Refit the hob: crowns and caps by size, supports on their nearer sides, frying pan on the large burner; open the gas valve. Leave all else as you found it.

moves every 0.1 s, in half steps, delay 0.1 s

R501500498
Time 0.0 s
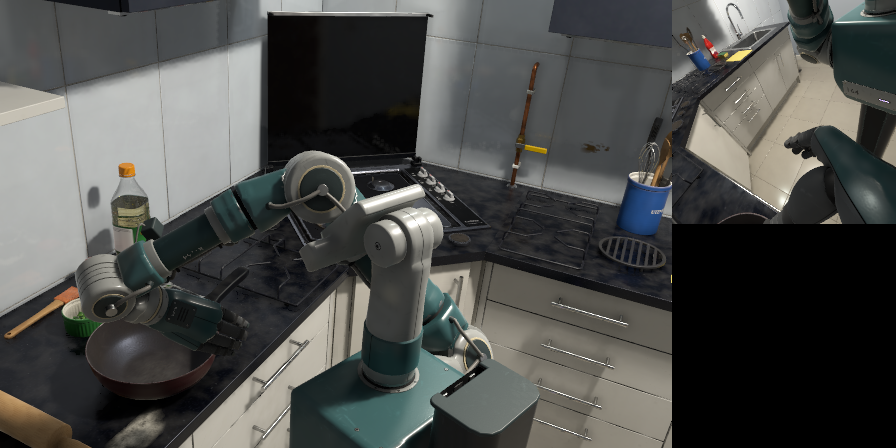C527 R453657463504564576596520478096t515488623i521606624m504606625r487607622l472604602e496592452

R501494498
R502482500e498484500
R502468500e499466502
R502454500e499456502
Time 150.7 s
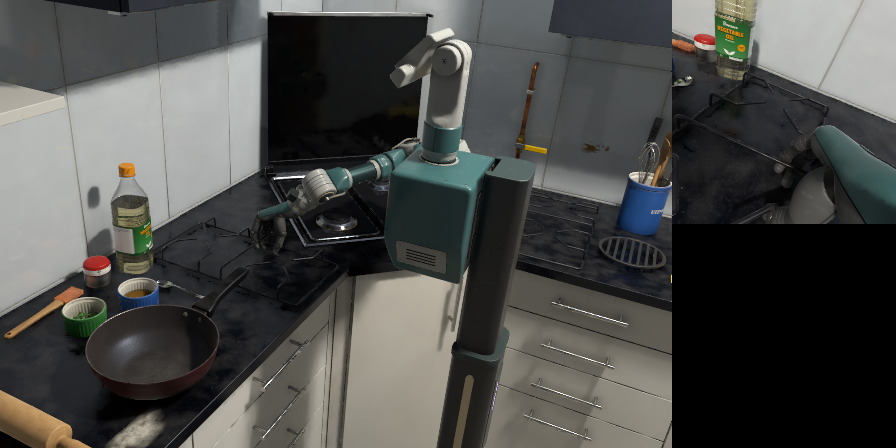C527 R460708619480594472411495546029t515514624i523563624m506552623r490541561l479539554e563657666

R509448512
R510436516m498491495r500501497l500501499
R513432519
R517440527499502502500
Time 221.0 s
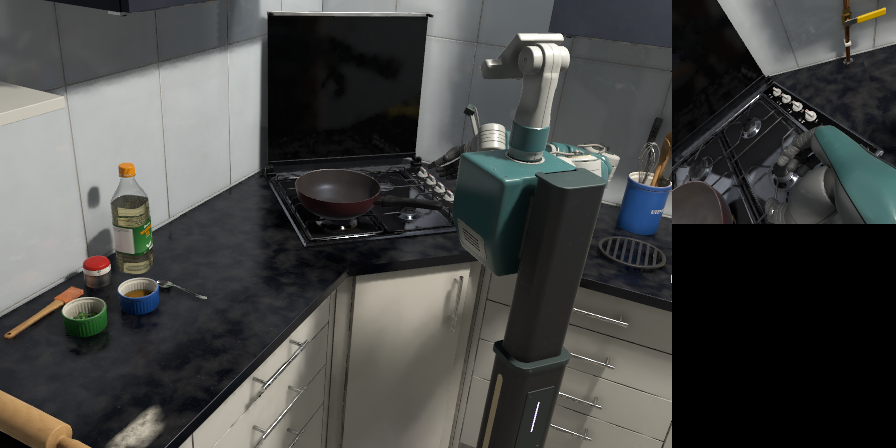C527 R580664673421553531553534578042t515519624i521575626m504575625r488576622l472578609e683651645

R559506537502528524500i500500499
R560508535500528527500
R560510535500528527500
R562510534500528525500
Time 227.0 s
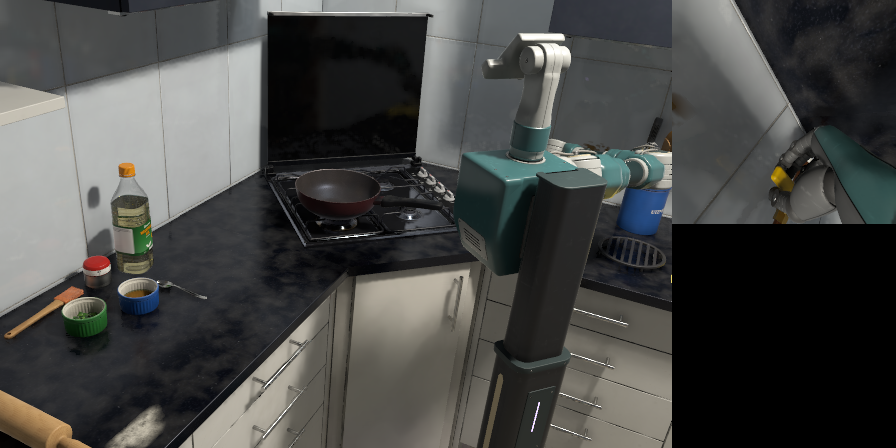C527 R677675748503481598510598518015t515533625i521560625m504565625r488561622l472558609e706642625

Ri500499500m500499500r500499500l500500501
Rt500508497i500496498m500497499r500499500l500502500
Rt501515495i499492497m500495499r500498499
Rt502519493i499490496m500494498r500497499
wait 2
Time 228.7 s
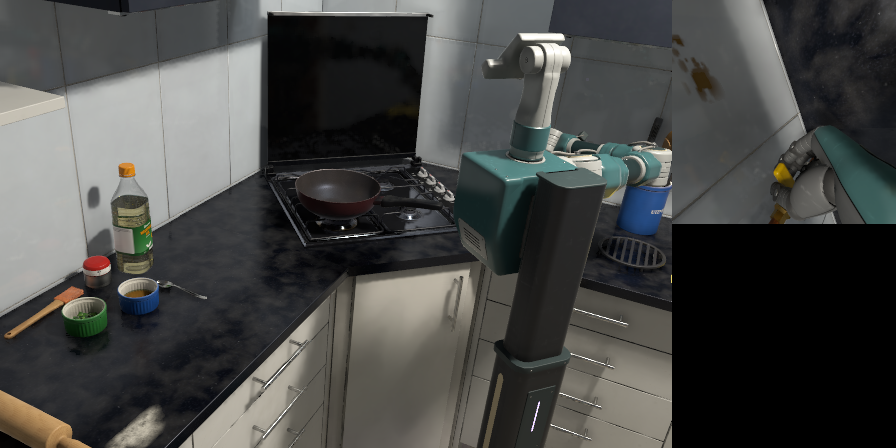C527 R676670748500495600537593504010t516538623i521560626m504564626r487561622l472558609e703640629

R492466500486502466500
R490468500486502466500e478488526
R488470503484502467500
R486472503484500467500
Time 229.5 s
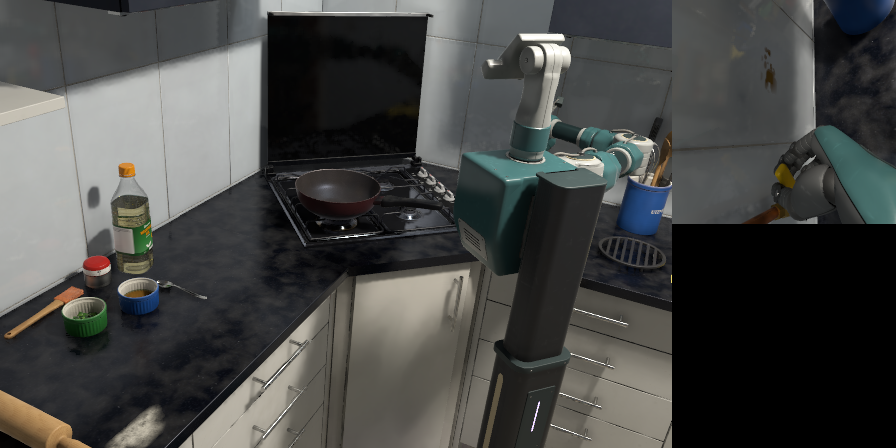C527 R671661751503520598576563484009t515538623i521559625m505564626r487561622l472558609e693637640

R479478505483500465500
R479480505484502467500t502513495m500493497r501495498
R477482506484502467500
R475484506483500465500
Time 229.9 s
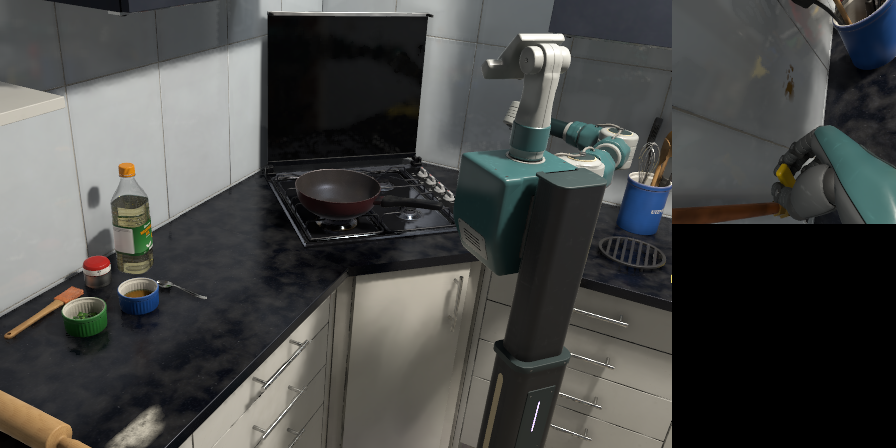C527 R667658753511532594590537477007t516538623i521558625m505562625r487560621l472558609e685635646

R473484507484500467500
R473488507484500467500e453482528
R473490507483500465500e451478526
R473492507484500467500
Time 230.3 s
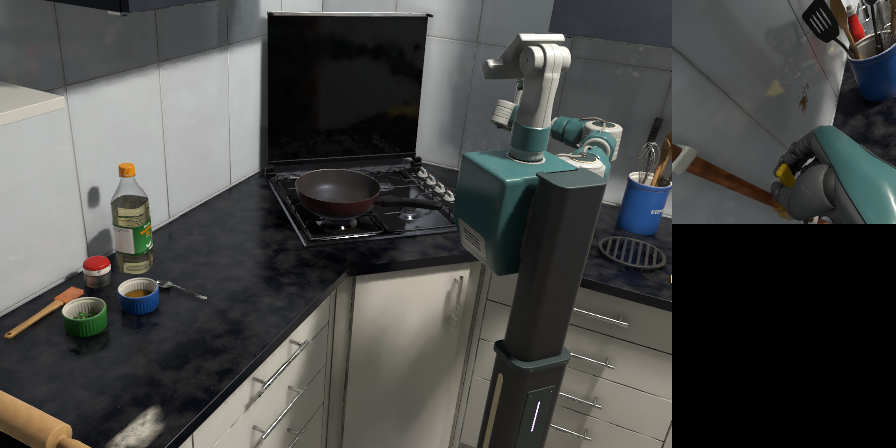C527 R664657755519539590595514474006t516538623i521558625m504562625r487560621l472558609e676632651

R473496507488500474500
R475498506492500483500
R477500506
R479502505
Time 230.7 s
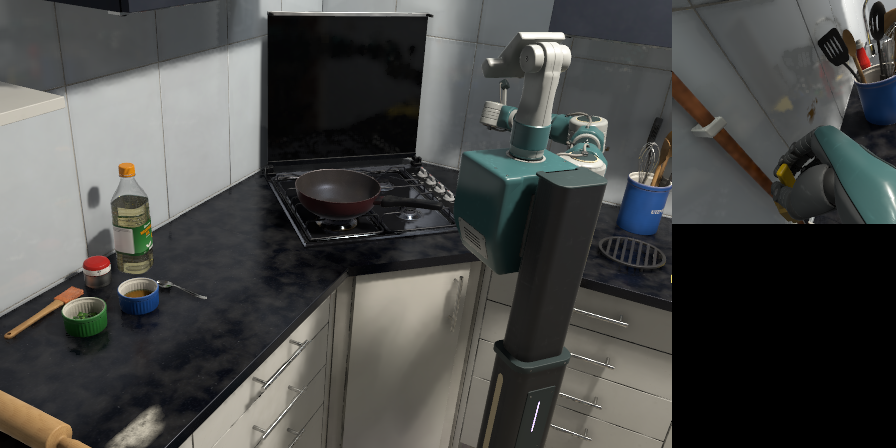C527 R660656757525543587596500473006t516539623i521557625m505561625r487561621l472558609e669631654

R481504505500498498500
R482504502
R486506501
Re485470506
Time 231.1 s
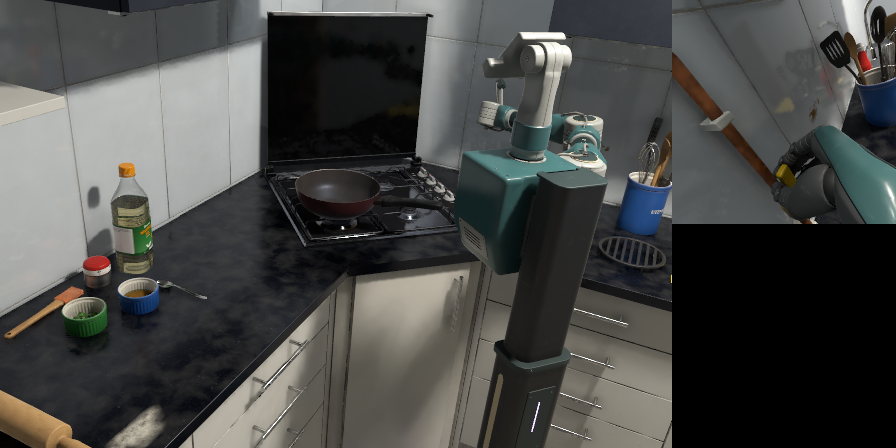C527 R659656757525543587596499473005t515539623i521557625m505561625r487562621l472558609e667631655

hold
hold
hold
R499496496500500500500
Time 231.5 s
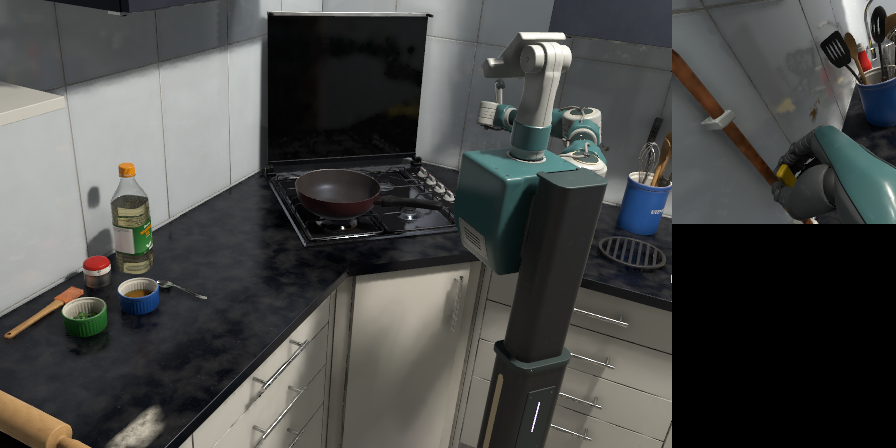C527 R659656758525542587596498473005t515539623i521556625m505561625r487563621l472558609e666627655

hold
hold
hold
R499494494500500500500
hold
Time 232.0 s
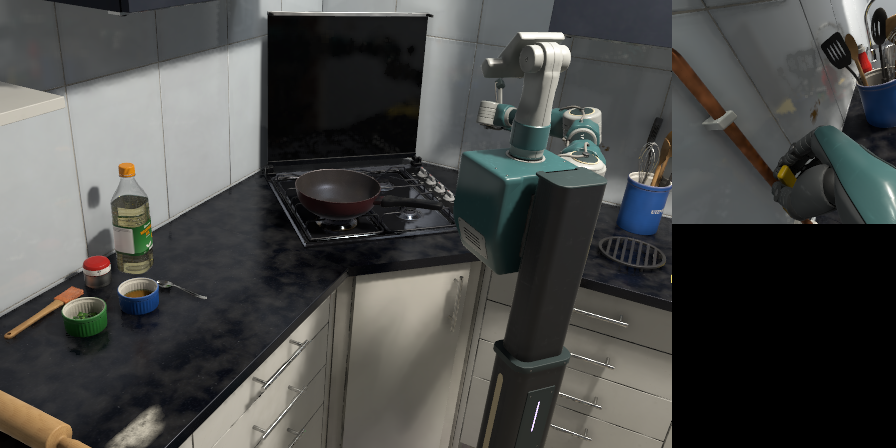C527 R659656758525543587596497473004t515539623i521555624m505559624r487562621l472558609e667626655

hold
Rt502513496i500493497m499498499r501494498l500499500
R499494494500500500500
hold
hold
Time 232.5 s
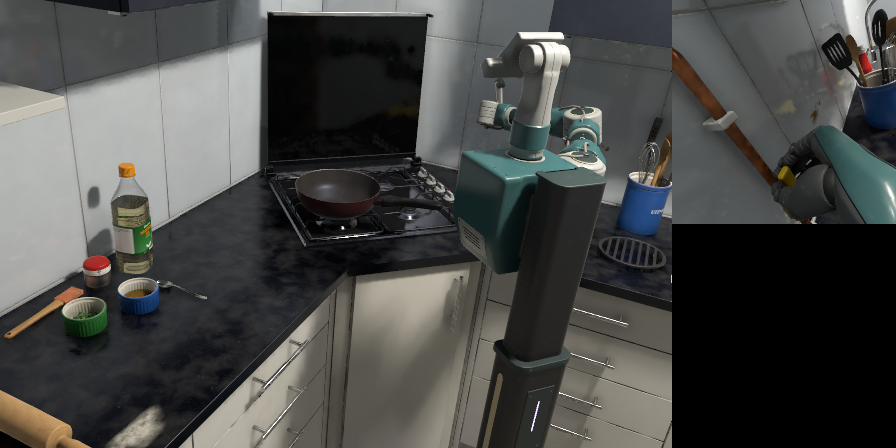C527 R659655758526543586596497473003t515538623i521554623m503559624r487561621l472557609e667626655

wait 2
R499498494t501508497i500497499m500499499r501497499
Rt500501500i500499500m500499500r500499500
Rt500499500i500501500m500501500r500501500l500501500
Rt500499500i500502500m500502500r500502500l500502500
Rt500499500i500502500m500503500r500503500l500503500
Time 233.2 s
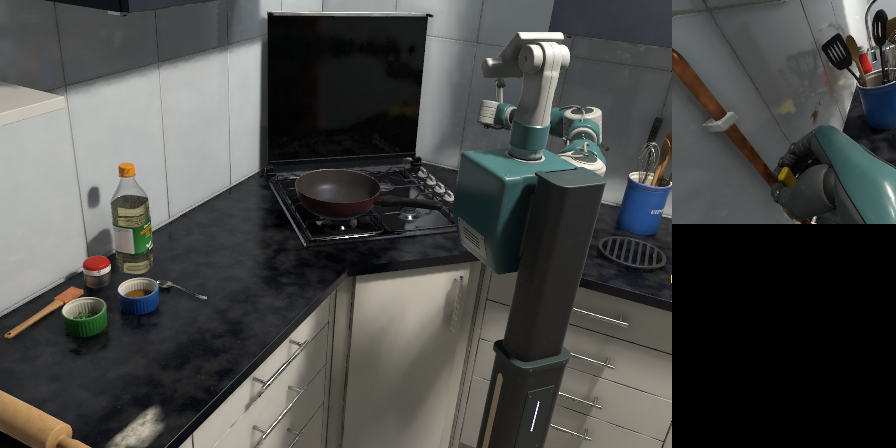C527 R660655758526543587596497473006t515536624i521555624m503560624r487562621l472558609e667626655

Rt500498500i500503500m500503500r500503500l500504500
Rt500490500i500509501m500509500r500508500l501509500
Rt500483500i500516501m500514501r500510500l500513501
Rt500484500i500516501m500513501r500511500l500512501
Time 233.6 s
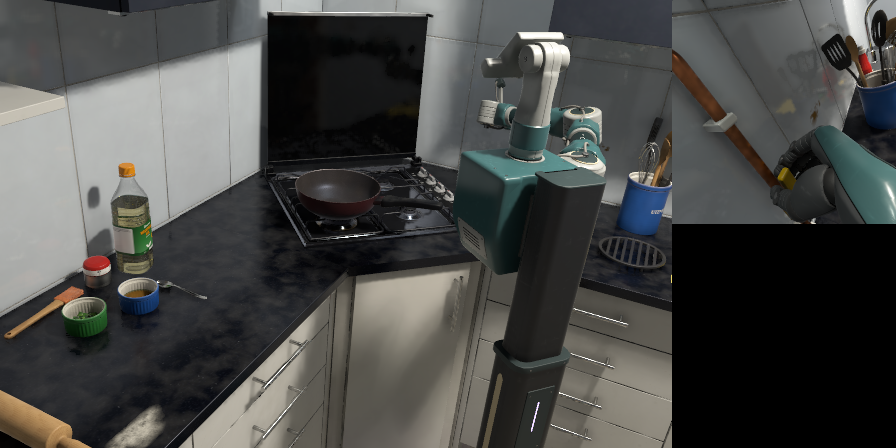C527 R660655757526543587596497473019t515530624i521562624m503567624r487568621l472565609e667626655

Ri500511501m501507501r500506500l500511500
Rr500503500
Ri500502500
hold
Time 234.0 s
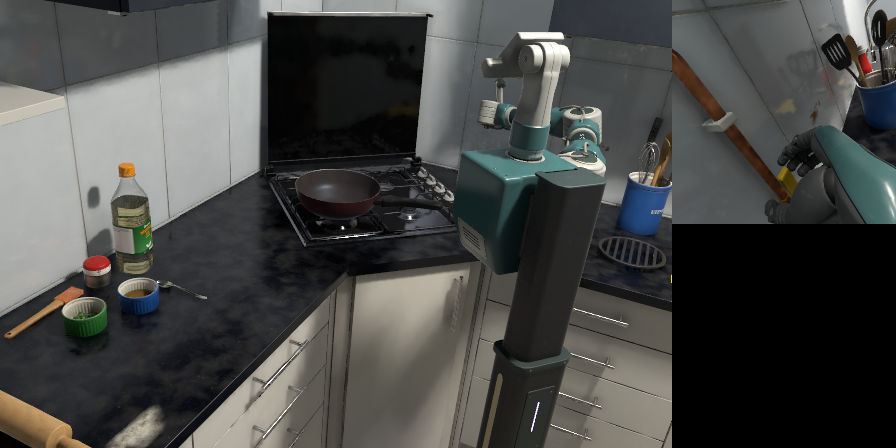C527 R660655757526543586596497473044t514517624i521576625m504577625r487577621l472578609e667626655

hold
R493500489502500501500
R482508478503498505500e507494496
R476510463e511490495
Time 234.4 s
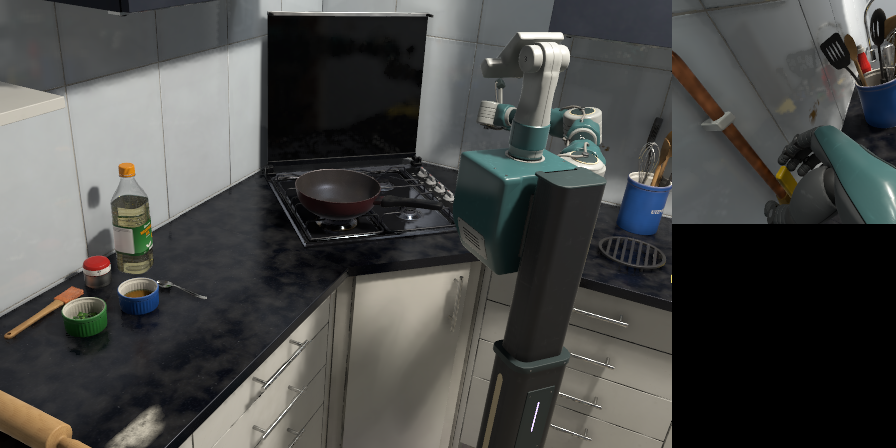C527 R657657755524543587596500474044t514517624i521576625m504577625r487577621l472578609e668626654

R476504450e511482495
R474498443e513478493
R471494439e513480493
R467494434e513486493
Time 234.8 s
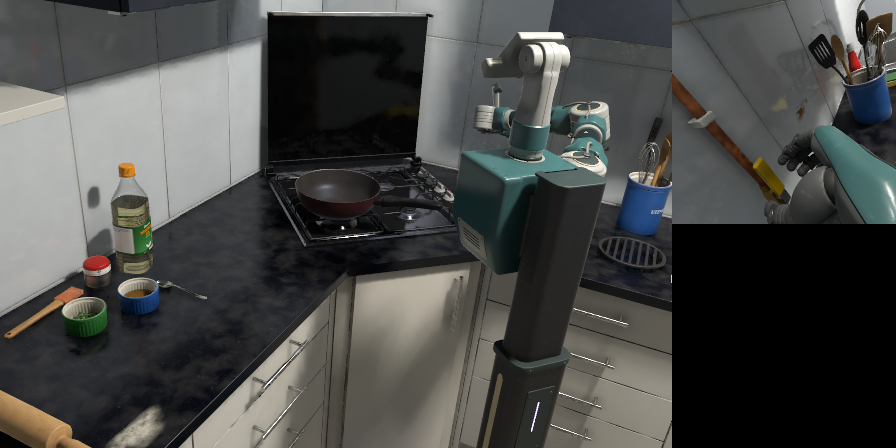C527 R652657745524542587597500474044t514517624i521576625m504577625r487577621l472578609e671621653

R463490431e507482494
R464488437e499476496
R470490452
R480494470
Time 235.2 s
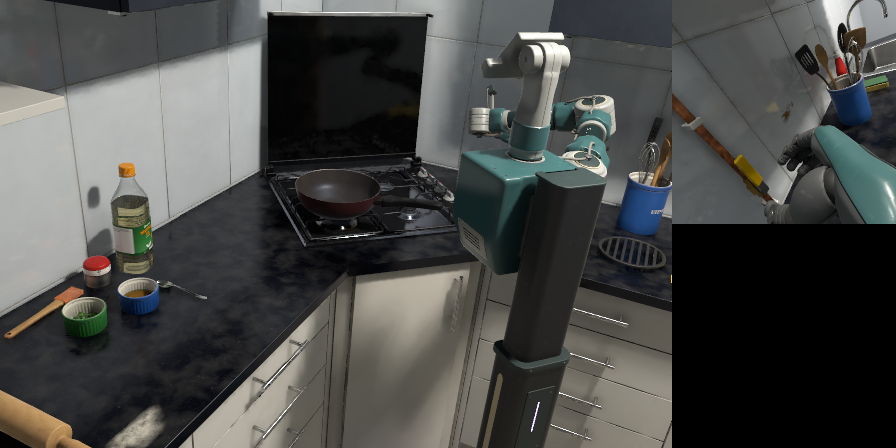C527 R645655733524542587597500474044t514517624i521576625m504577625r487577621l472579609e672617651

R490498486
hold
R499498496
hold
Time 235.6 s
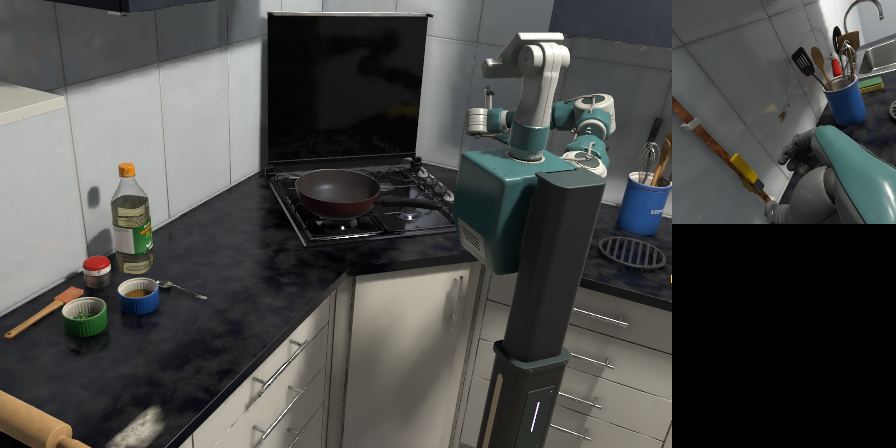C527 R644655731524542587596500474044t514517624i521576625m504577625r487577621l472579609e672617651

hold
hold
hold
hold
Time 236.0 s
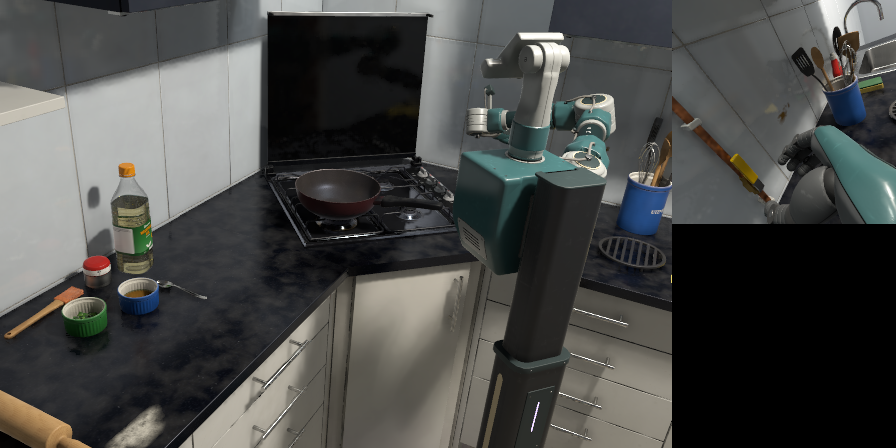C527 R644655731524542587596500474044t514517624i521576625m504577625r487577621l472579609e672617651

hold
hold
hold
hold
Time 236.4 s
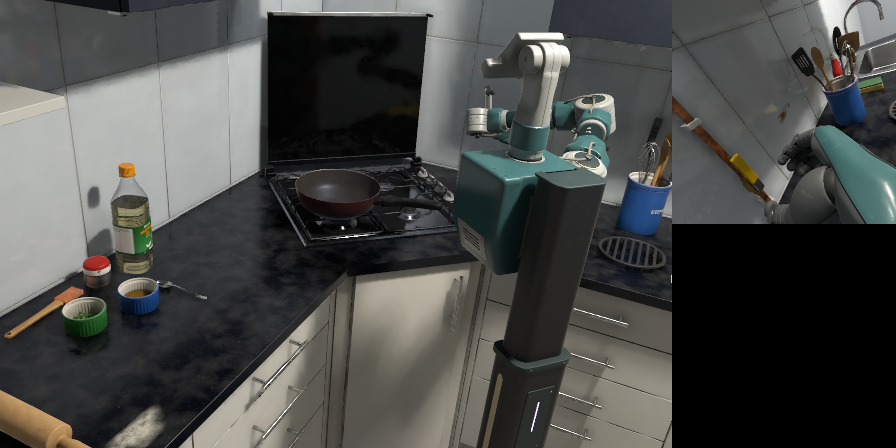C527 R644655731524542587596500474044t514517624i521576625m504577625r487577621l472579609e672617651

done
